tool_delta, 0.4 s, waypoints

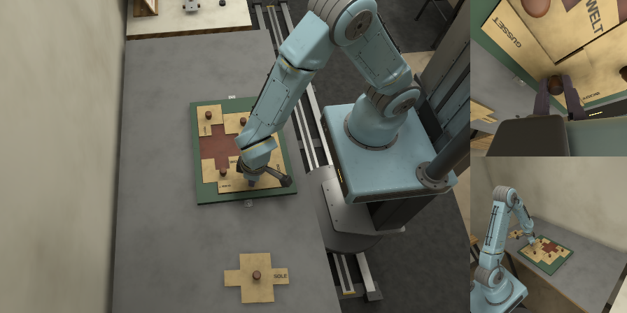R 47 887 463, 0 100 0, 27 0 96, 19. Base. Camera 921, 0 85 52, 100 0 0

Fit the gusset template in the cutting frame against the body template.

R500499505500500500491 B500500500
